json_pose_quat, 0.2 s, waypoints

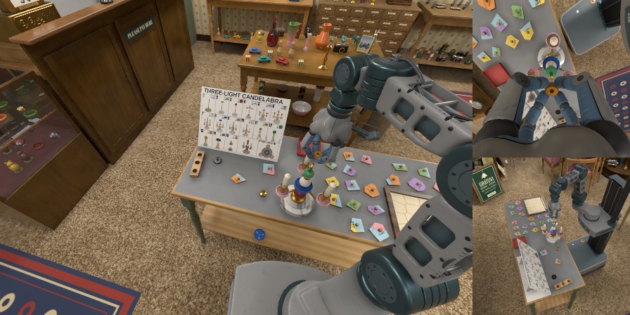R 463 -21 313, 0 0 -100, -22 97 0, 22, tips 0 -20 157, 21 0 157, 0 21 157, -20 0 157. Base. Head 8 50. Camera 16 174 789, 64 9 -77, 14 -99 0
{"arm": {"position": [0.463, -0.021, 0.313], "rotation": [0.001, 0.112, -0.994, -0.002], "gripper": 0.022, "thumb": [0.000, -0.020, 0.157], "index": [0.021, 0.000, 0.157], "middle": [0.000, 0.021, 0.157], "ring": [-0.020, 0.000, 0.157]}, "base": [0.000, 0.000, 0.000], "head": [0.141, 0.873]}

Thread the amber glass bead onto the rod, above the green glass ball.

{"arm": {"rotation": [0.002, 0.113, -0.994, -0.001], "gripper": 0.007, "thumb": [0.000, -0.013, 0.154], "index": [0.010, 0.000, 0.152], "middle": [0.000, 0.010, 0.152], "ring": [-0.008, 0.000, 0.151]}, "head": [0.139, 0.873]}
